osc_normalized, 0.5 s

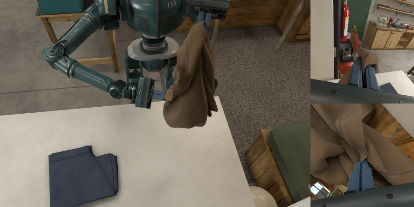R 532 -6 422, 41 89 19, 80 -25 -54, 2. L 538 64 694, 90 -35 -26, -36 -93 0, 4. Base. Camera 1025 -117 1086, -57 7 -82, 12 99 0

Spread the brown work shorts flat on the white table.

[0.000, 0.000, 0.000, 0.000, 0.000, 0.000, 1.00, 0.000, 0.000, 0.000, 0.000, 0.000, 0.000, 0.89, 0.000, 0.000, 0.000]
